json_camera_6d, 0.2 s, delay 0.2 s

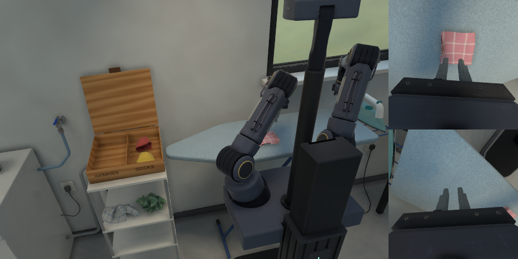R 748 -127 1430, 7 85 53, -62 45 -64, 20. L 407 -51 1431, -2 85 52, -100 2 -9, 22. Base. Camera 1745, -7 -84 -53
{"right": {"position": [0.748, -0.127, 1.430], "rotation": [0.779, 0.282, -0.559, -0.622, 0.453, -0.639], "gripper": 0.020}, "left": {"position": [0.407, -0.051, 1.431], "rotation": [0.086, 0.521, -0.849, -0.996, 0.023, -0.086], "gripper": 0.022}, "base": [0.000, 0.000, 0.000]}

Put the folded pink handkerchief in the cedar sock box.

{"right": {"position": [0.739, -0.126, 1.429], "rotation": [0.760, 0.296, -0.578, -0.646, 0.443, -0.622], "gripper": 0.020}, "left": {"position": [0.397, -0.048, 1.433], "rotation": [0.091, 0.521, -0.849, -0.996, 0.043, -0.080], "gripper": 0.022}, "base": [0.000, 0.000, 0.000]}
